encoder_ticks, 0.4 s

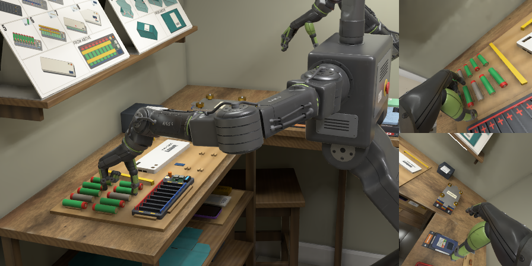R joints -40 76 92 136 98 -102 32, 266 -380 267, 0 0 -100, 100 0 0, 96, tips 15 -12 123, 21 106 124, 4 106 125, -13 107 122, -28 104 102. L joints 92 78 -103 102 65 -49 41, 503 417 56, 1 0 -100, -100 -9 -1, 46, tips 15 -5 125, 15 -89 125, 7 -43 74, -10 -40 66, -21 -39 59. Torso joints 346. Base. Camera -308 1585 721, 41 -84 -35, -90 -43 -3
1592,2907,3095,3596,3168,883,2417,96,15,-12,123,21,106,124,4,106,125,-13,107,122,-28,104,102,3098,2934,881,3213,2783,1494,2509,46,15,-5,125,15,-89,125,7,-43,74,-10,-40,66,-21,-39,59,346,0,0,2048

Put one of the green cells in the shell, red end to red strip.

1592,2908,3096,3595,3168,882,2417,96,15,-12,123,21,106,124,4,106,125,-13,107,122,-28,104,102,3090,2932,874,3094,2881,1550,2364,47,15,-4,124,15,-89,125,7,-43,74,-10,-40,66,-21,-39,59,346,0,0,2048
